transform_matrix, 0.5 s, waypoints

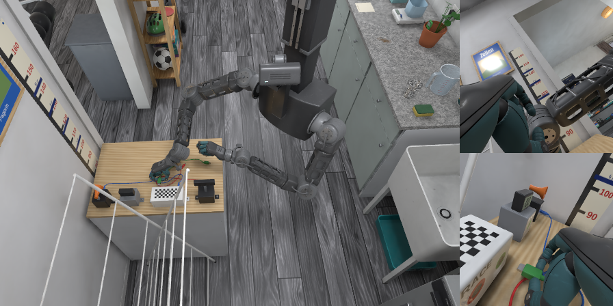R 650 -325 32, 29 7 -95, 71 -69 16, 5, tips 19 32 107, 18 59 108, 7 45 63, -10 43 56. L 441 -214 196, 47 -73 -49, -26 42 -87, 11, tips 18 -28 106, 17 -66 108, 6 -43 74, -10 -40 66. Base. Camera 975 535 1524, -39 -39 -83, -68 73 -2
right matrix: 0.647 0.706 0.289 0.650 0.720 -0.690 0.073 -0.325 0.251 0.160 -0.955 0.032; gripper: 0.005; thumb: 0.019 0.032 0.107; index: 0.018 0.059 0.108; middle: 0.007 0.045 0.063; ring: -0.010 0.043 0.056
left matrix: -0.842 -0.264 0.471 0.441 -0.540 0.418 -0.731 -0.214 -0.004 -0.870 -0.494 0.196; gripper: 0.011; thumb: 0.018 -0.028 0.106; index: 0.017 -0.066 0.108; middle: 0.006 -0.043 0.074; ring: -0.010 -0.040 0.066
base: 0.000 0.000 0.000

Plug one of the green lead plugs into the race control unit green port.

right matrix: 0.627 0.724 0.288 0.671 0.729 -0.676 0.112 -0.300 0.275 0.140 -0.951 0.032; gripper: 0.000; thumb: 0.019 0.039 0.102; index: 0.020 0.052 0.105; middle: 0.007 0.044 0.063; ring: -0.010 0.042 0.057
left matrix: -0.842 -0.264 0.471 0.441 -0.539 0.418 -0.731 -0.213 -0.004 -0.869 -0.494 0.196; gripper: 0.012; index: 0.017 -0.066 0.107
